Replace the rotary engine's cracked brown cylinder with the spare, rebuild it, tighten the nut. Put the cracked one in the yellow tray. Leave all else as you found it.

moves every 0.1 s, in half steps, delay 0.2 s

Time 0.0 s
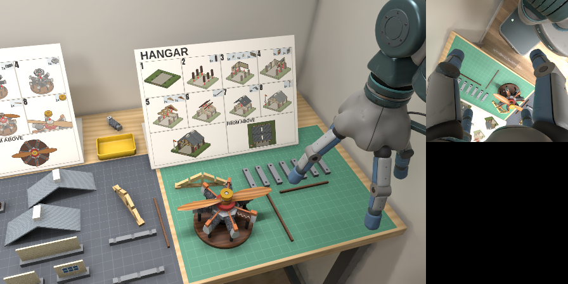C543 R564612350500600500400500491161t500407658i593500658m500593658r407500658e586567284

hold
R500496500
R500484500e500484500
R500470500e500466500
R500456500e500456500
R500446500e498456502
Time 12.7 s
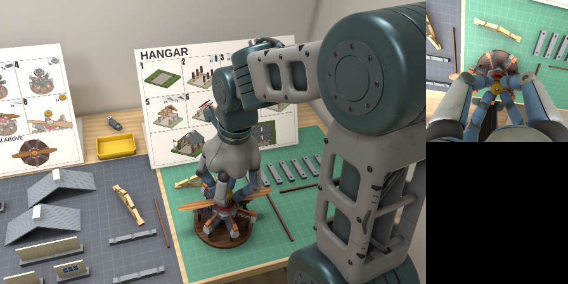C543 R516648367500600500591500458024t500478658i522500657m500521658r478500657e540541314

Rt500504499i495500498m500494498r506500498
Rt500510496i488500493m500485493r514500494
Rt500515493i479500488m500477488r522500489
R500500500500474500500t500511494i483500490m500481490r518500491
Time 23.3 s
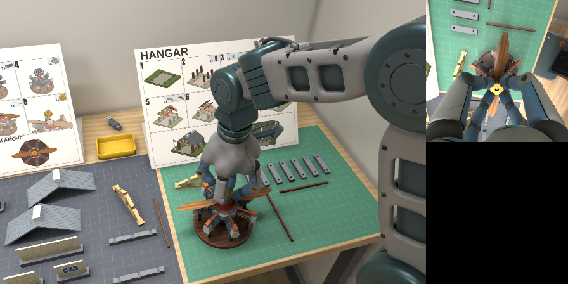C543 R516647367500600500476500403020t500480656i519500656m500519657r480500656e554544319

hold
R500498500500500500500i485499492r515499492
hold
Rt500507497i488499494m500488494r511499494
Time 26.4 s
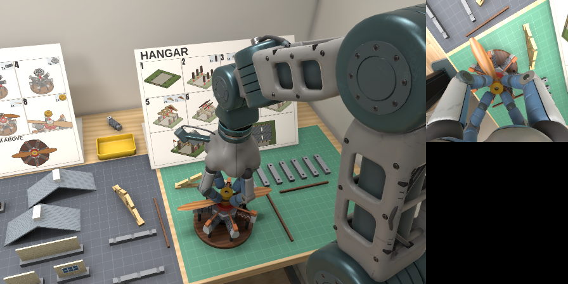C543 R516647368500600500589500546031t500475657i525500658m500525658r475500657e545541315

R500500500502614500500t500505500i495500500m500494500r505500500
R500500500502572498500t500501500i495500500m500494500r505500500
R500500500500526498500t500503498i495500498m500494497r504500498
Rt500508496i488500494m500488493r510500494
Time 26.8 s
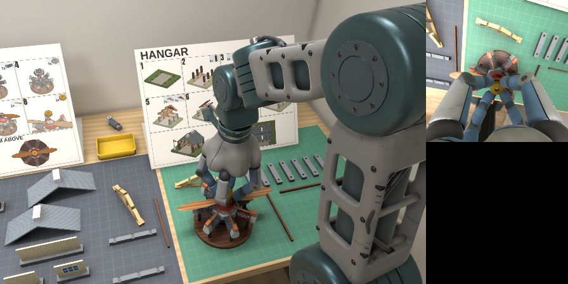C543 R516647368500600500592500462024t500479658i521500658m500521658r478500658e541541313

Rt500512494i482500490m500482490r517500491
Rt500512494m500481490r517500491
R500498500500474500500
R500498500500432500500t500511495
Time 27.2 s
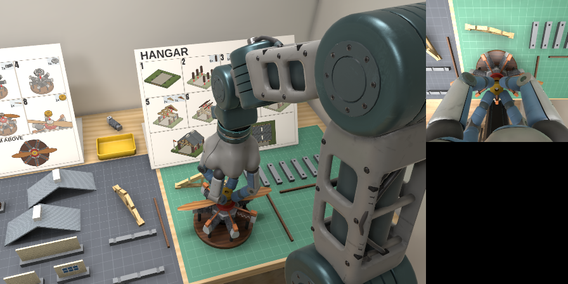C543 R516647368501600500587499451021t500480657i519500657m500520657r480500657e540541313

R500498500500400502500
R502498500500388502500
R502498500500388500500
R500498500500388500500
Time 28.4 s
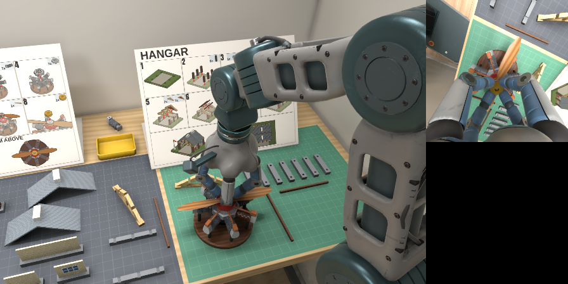C543 R516647368500600500499500600020t500480657i519500657m500519657r480500656e547541317

R502498500500388500500
R502498500500388500500
R502498500500388498500
R500498500500388498500
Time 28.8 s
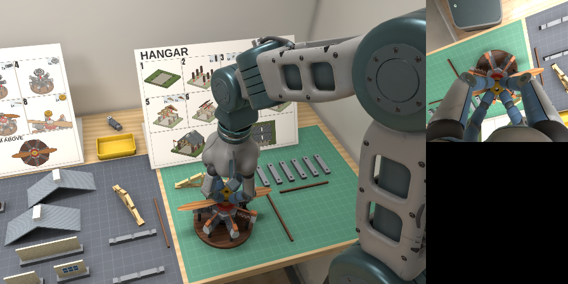C543 R516647367500600500426500567020t500480657i519500657m500519657r480500656e550542317

R500498502500388500500
R502498502500388500500
R502498502500388500500
R500498500500388500500
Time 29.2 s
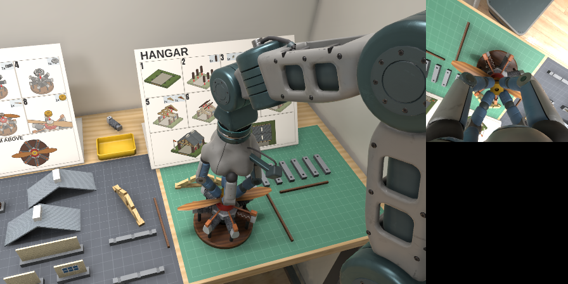C543 R516647367500600500400500491020t500480657i519500657m500519657r480500656e552543318

R500498500500388500500
R500498500500386500500
R500498500500386500500
R500498500500388502500
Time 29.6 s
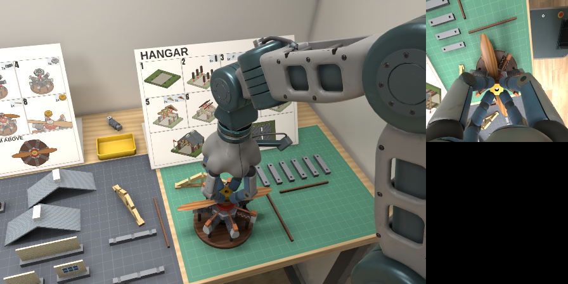C543 R516647367500600499440500420020t500480657i519500657m500519657r480500656e553543319

R500498500500414502500
R500498500502456500500
hold
hold
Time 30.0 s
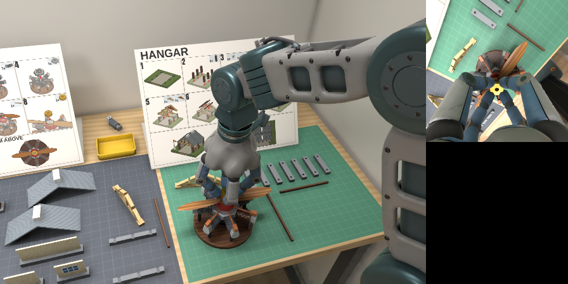C543 R516647367500600499512499401020t500480657i519500657m500519657r480500656e554544319

hold
Rt500505498i491500496m500491496r508500497
R500496500t500499500i501500500m500499500r501500500
Rt500498500i502500500m500502500r498500500
R500498500500508500500t500497500i504500500m500504500r496500500
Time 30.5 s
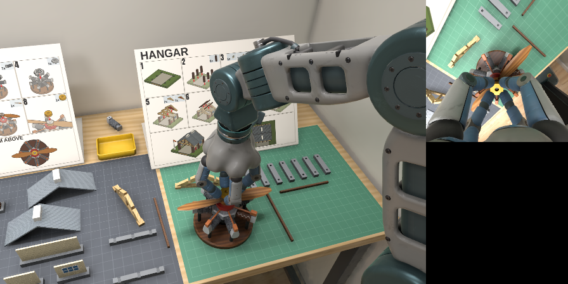C543 R516647367500600500517500401021t500480657i520500657m500520658r479500657e554544319

R500498500500548500500r497500499
R500500500500592500500
R500500500500616500500t500499500i502500500m500502500
R500500500500620500500t500499500r499500501e500500502
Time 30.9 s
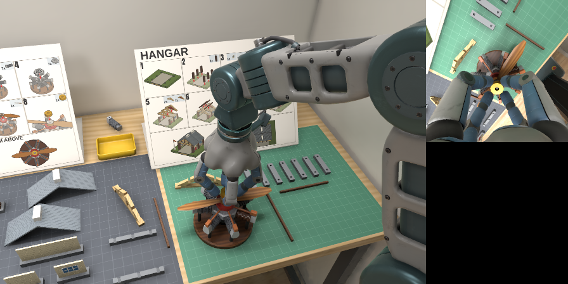C543 R516646368500600500493500400028t500477657i523500657m500524658r476500657e554544319

R500500500500620500500t500499500
R502500500500620500500
R500500500500620500500t500499500
R500500500500620500500
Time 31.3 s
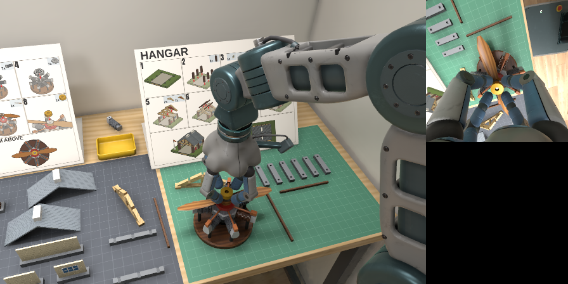C543 R516647368501600500419500442031t500476657i525500657m500525658r475500657e554543319

R500500500500620500500
R500500500500620500500
R500500500500620500500
R500500500500618500500
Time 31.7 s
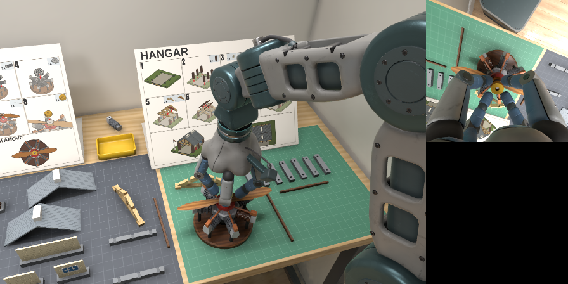C543 R516647368500600500404500526032t500475657i525500657m500525658r475500657e552543318

R500502500500618500500
R500500500500620500500
R500500500500620500500
R500500500500620500500
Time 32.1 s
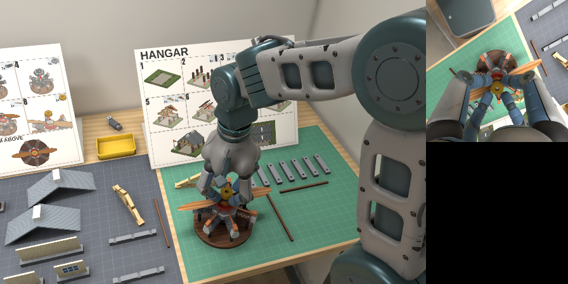C543 R516647368500600500459500591032t500475657i525500657m500525658r475500657e550542318

R500500500500620500500
R500500500502620500500
R500500500502618500500
R500500500500618500500
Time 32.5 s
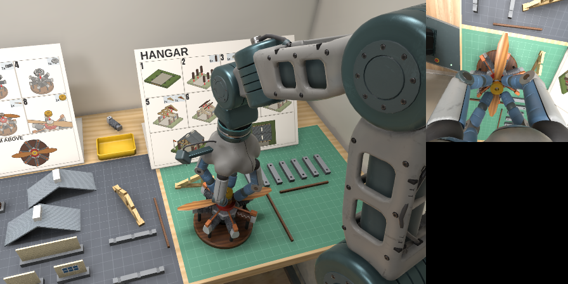C543 R516647368500600500545500589032t500475657i525500657m500525658r475500657e547541317

R502500500500620500500
R502500500500620500500t500504500i495500500m500494499r505500500e489500494
R500500500500620500500
R500500500500612500500t500504500i495500500m500494500r505500500
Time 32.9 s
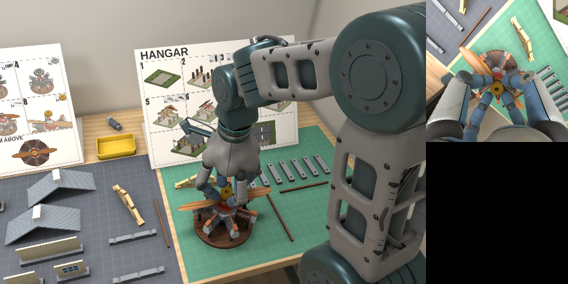C543 R516647368500600500598500522031t500475657i525500657m500525658r475500657e543541315

R498500498500570500500t500499500i495500500m500500501r501500500
R500500498500526500500t500499500i494500500m500501500
Rt500504499i493500497m500493497r507500497
R500500500t500509496i487500493m500485493r514500493
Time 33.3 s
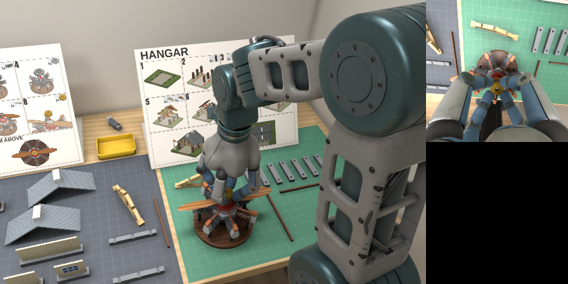C543 R516647368500600500591500459025t500478657i520500658m500521658r478500658e541541314

Rt500512494i482500489m500481490r520500490
Rt500507497i487500493m500487494r513500494
R500498500500474500500
R500498500500432500500m500487494r513500494
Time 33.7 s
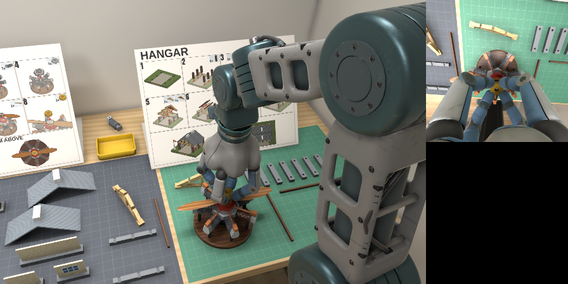C543 R516647368500600500591500459020t500480656i519500657m500519657r480500657e541541314

R500498500500402500500t500507497i486500493m500486493r514500493
R500498500500390500500t500509496i484500492m500484492r516500492
R500498500500388500500i482500491m500482491r518500491
R500498500500390500500t500510496
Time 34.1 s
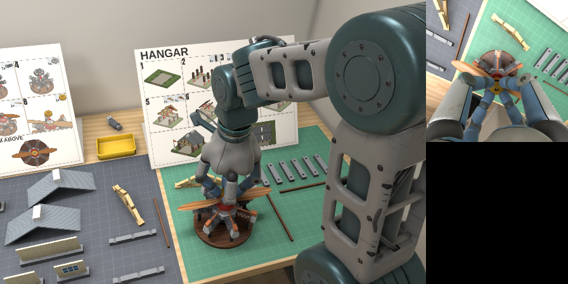C543 R516647368500600500599500510020t500480656i519500657m500519657r480500657e542541314

R500498498500390500500
R500498498500390502500
R502498500498390500500
R502498500500390500500
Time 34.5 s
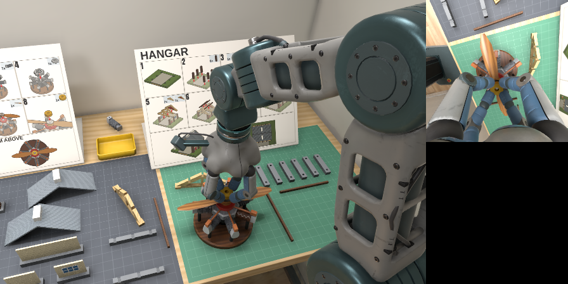C543 R516647368501600500561499580020t500481657i519500657m500519657r480500657e545541316

R500498500500390500500
R502498500500390500500
R502498500500390500500
R502498500500390500500
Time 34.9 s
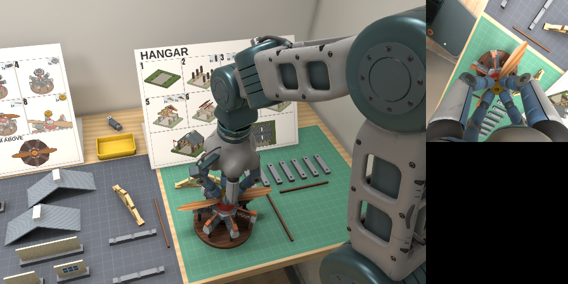C543 R516647368500600500484500599020t500481657i519500657m500519657r480500657e548541317

R502498500500388500500
R500498500500390500500
R500498500500390500500
R500498500500390500500
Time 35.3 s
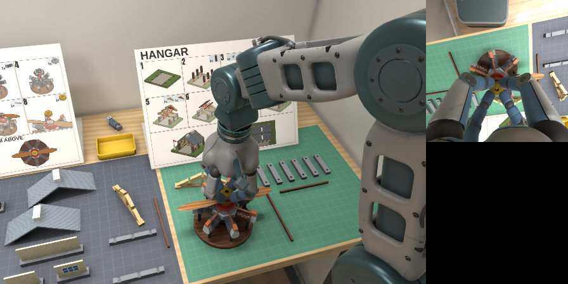C543 R516647367500600500417500555020t500481657i519500657m500519657r480500657e550542317

R500498500500390500500
R500498500500390500500t500510495m501482490
R500498500500388500500
R500496500500388500500
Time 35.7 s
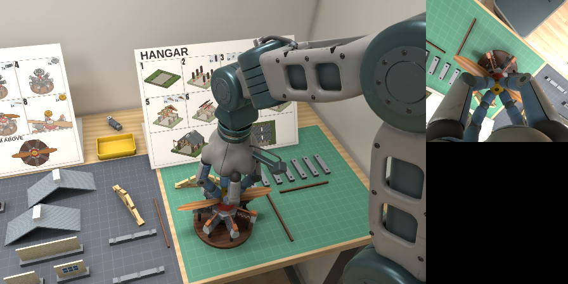C543 R516647367500600500402500478020t500481657i519500657m500519657r480500657e552543318

R500496500500390500500
R500496500500390500500i483501491m501482490r518501491
R500496500500390500500i483501491m501482490r518501491
R500496500500390500500i483501491m501482490r518501491
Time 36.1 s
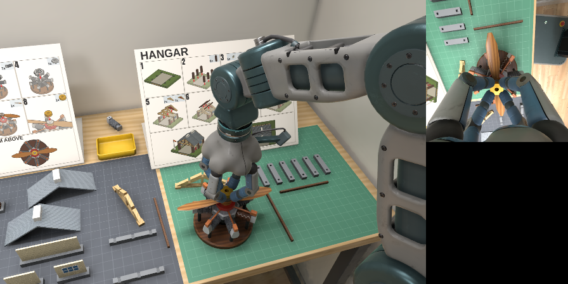C543 R516646367500600500450500414020t500481657i519500657m500519657r480500657e553543319

R502498500500414500500i483501491m501482490r518501491
R502500500500456500500i483501491m502482490r518501491
R500500500i483501491m502482490r518501491
Ri483501491m502482490r518501491
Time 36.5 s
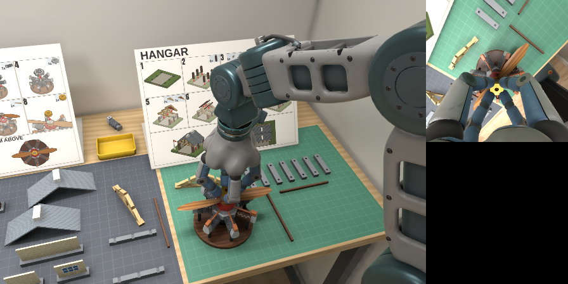C543 R516646367501600500515499401020t500481657i519500657m500519657r480500657e555544319

Ri483501491m502482490r518501491
R500498500i483501491m502482490r518501491
R500492500i483501491m502482490r518501491
R500484500i483501491m502482490r518501491
R504474499500502500500i483501491m502482490r518501491
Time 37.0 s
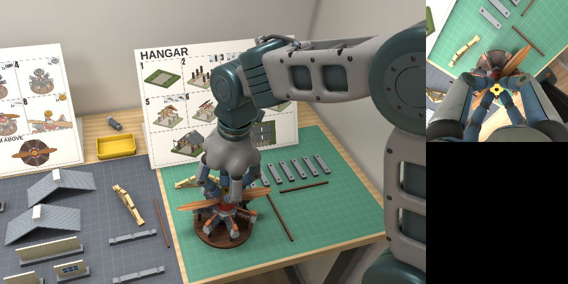C543 R516646367501600500517499402020t500481657i519500657m500519657r480500657e555544319

R514470498500508500500i483501491m502482490r518501491
R544484495500524500500i483501491m502482490r518501491
R575502489500540500500i483501491m502482490r518501491
R599518485500554500500i484501491m502482490r518501491
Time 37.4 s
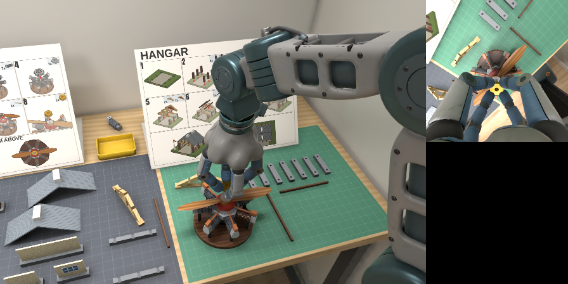C543 R517641367500600500515500401020t500481657i519500657m500519657r480500657e557543317

R613530483500560500500i484501491m502482490r518501491
R617542482500562498500i484501492m502482491r518501491
R615550483500562498500i484501492m502482491r518501491e549500490
R605560482500558498500i484501492m502482491r518501491
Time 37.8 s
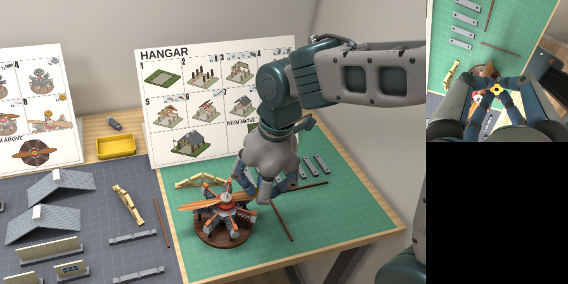C543 R537644364500600500479500402019t500481657i519500657m500519657r480500657e567541311

R595568484500552498500i484501492m502482490r518501491
R573572488500540498500i484501492m502482490r518501491
R549570492502528500500i484501492m503482490r518501491
R528558495502514500500i484501492m503482490r518501491
